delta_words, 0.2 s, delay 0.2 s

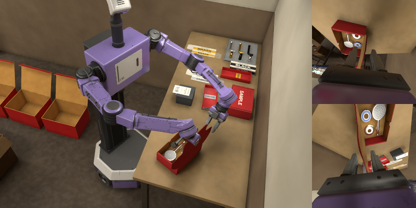R 206 1173 826, 25 91 34, -74 -4 68, 40. L 326 1248 961, -35 88 -32, 73 5 -68, 40. Base. Camera 1440, 2 74 67, 100 -2 0

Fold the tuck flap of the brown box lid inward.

R right 0 L right 0 B500500500
